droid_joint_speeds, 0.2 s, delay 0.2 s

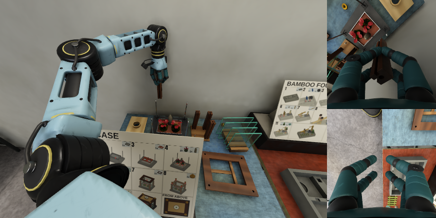R joints 91 78 -75 121 99 -103 8, 386 -311 302, 0 0 -100, 81 59 0, 17, tips 19 -17 131, 19 16 131, -19 16 131, -19 -17 131. L joints 125 59 -125 69 -72 91 87, 522 461 320, 2 -1 -100, 13 99 0, 0, tips 19 6 129, 19 -5 130, -19 -5 130, -19 5 130. Torso joints 751. Base. Head 43 43. Camera 114 57 657, 54 49 -68, 68 -74 0

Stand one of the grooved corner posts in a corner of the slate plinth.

[0.00, 0.00, 0.00, 0.00, 0.00, 0.00, 0.00, 0.85, 0.000, 0.000, 0.000, 0.000, 0.000, 0.000, 0.000, 0.000, 0.000, 0.000, 0.000, 0.000, 0.00, 0.00, 0.00, -0.01, 0.00, 0.00, 0.00, 1.00, 0.000, 0.000, 0.000, 0.000, 0.000, 0.000, 0.000, 0.000, 0.000, 0.000, 0.000, 0.000, 0.000, 0.000, 0.000, 0.00, 0.00, 0.00]
